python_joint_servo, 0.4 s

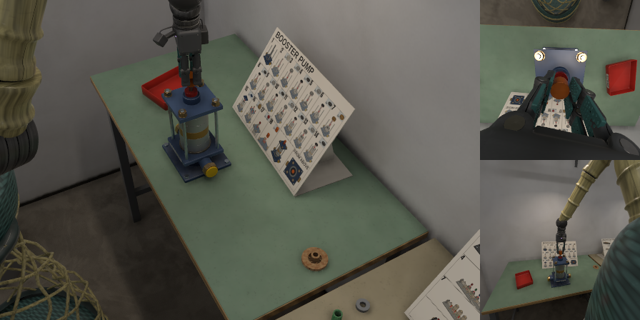R joints 159 11 -8 125 -13 -34 50, 578 -334 300, -1 1 -100, 77 64 0, 29. Torso joints 706. Base. Camera -357 -935 1112, 63 31 -71, 44 -90 0
arm.servo_j([2.770, 0.196, -0.137, 2.181, -0.226, -0.585, 0.865])
arm.gripper.move(0.029)
torso.move(0.706)
base.move(0.000, 0.000, 0.000)

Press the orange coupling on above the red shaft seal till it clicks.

arm.servo_j([2.766, 0.196, -0.138, 2.181, -0.226, -0.581, 0.865])
arm.gripper.move(0.020)
